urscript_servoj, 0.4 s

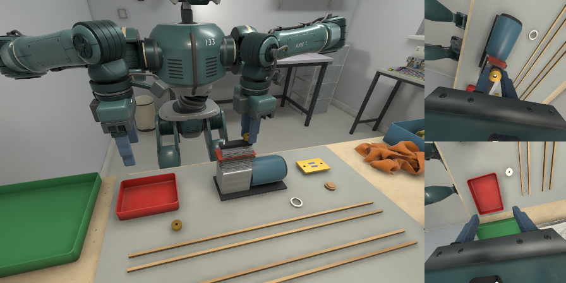R joints 102 42 -88 94 -80 99 -36, 480 -195 1019, 0 1 -100, 100 -1 0, 74. L joints 108 28 -99 97 106 -89 -13, 452 92 993, 0 1 -100, 98 18 0, 25. Torso joints 348. Base. Camera 869 -106 1279, -81 19 -56, 23 97 0
servoj([1.7768, 0.7384, -1.5292, 1.6476, -1.3956, 1.7249, -0.6366]) # right
rq_move(83) # right
servoj([1.8815, 0.4953, -1.7232, 1.6939, 1.8433, -1.5456, -0.2194]) # left
rq_move(198) # left
set_torso([0.348])
set_base([0.000, 0.000, 0.0000])

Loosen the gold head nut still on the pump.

servoj([1.7750, 0.7386, -1.5300, 1.6461, -1.3967, 1.7233, -0.6387]) # right
servoj([1.9413, 0.4756, -1.8004, 1.6846, 1.8881, -1.4943, 0.6820]) # left
rq_move(222) # left
set_base([0.000, 0.000, -0.0001])
